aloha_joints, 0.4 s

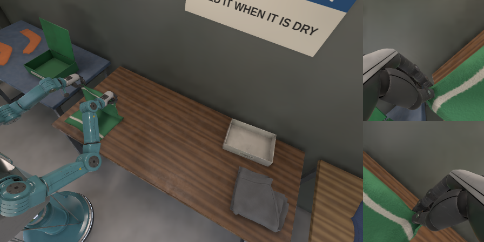R joints 64 11 -39 80 6 -68 38, 714 -118 192, 41 0 -91, 91 0 41, 0, tips 15 39 124, 21 50 126, 4 49 126. L joints 62 11 -34 80 5 -67 33, 718 135 191, 41 0 -91, -91 0 -41, 0, tips 18 -44 122, 21 -58 126, 3 -51 123. Torso joints 289. Base. Camera 156 -791 1166, 54 20 -81, 46 -88 10
[1.081, 0.195, -0.601, 1.389, 0.094, -1.175, 0.584, 0.00, 0.018, -0.044, 0.122, 0.021, -0.058, 0.126, 0.003, -0.051, 0.123, 1.109, 0.200, -0.675, 1.389, 0.099, -1.186, 0.658, 0.00, 0.015, 0.039, 0.124, 0.021, 0.050, 0.126, 0.004, 0.049, 0.126, 0.289, 0.000, 0.000, 0.000]

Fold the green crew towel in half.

[0.969, 0.262, -0.620, 1.614, 0.059, -1.255, 0.643, 0.00, 0.020, -0.076, 0.103, 0.019, -0.030, 0.112, 0.005, -0.043, 0.119, 0.998, 0.268, -0.701, 1.628, 0.054, -1.280, 0.729, 0.00, 0.020, 0.078, 0.102, 0.018, 0.023, 0.111, 0.005, 0.036, 0.118, 0.289, 0.000, 0.000, 0.000]
